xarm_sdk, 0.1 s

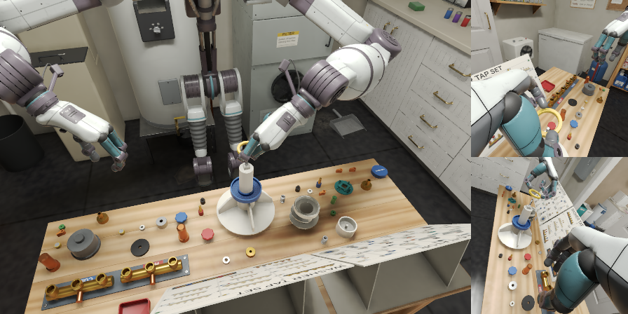R 527 -354 334, 0 1 -100, 53 85 1, 49, tips 21 23 153, 34 93 155, 9 93 155. L 557 8 313, -36 -44 -82, -78 63 0, 30, tips 24 -24 136, 24 -92 137, 9 -55 80. Camera 1079 -138 835, -68 15 -72, 23 97 -2
right.set_servo_cartesian([527.2, -353.8, 333.6, 179.6, -0.4, 148.3])
right.set_gripper_position(351)
right.move_thumb(21.4, 23.3, 153.1)
right.move_index(34.0, 92.7, 154.9)
right.move_middle(8.9, 92.9, 154.7)
left.set_servo_cartesian([557.1, 8.2, 312.6, 180.0, -34.9, -129.0])
left.set_gripper_position(213)
left.move_thumb(24.2, -23.7, 136.0)
left.move_index(24.4, -92.3, 136.8)
left.move_middle(8.7, -55.4, 79.7)

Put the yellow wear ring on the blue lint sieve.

right.set_servo_cartesian([527.4, -353.4, 334.0, 179.4, -0.4, 148.4])
right.set_gripper_position(354)
right.move_thumb(21.1, 22.8, 153.1)
right.move_index(34.0, 92.6, 154.9)
right.move_middle(8.9, 93.2, 154.7)
left.set_servo_cartesian([555.7, 2.7, 285.1, 180.3, -35.1, -129.9])
left.set_gripper_position(104)
left.move_thumb(24.4, -32.0, 134.1)
left.move_index(25.4, -84.8, 134.7)
left.move_middle(8.7, -55.6, 80.2)
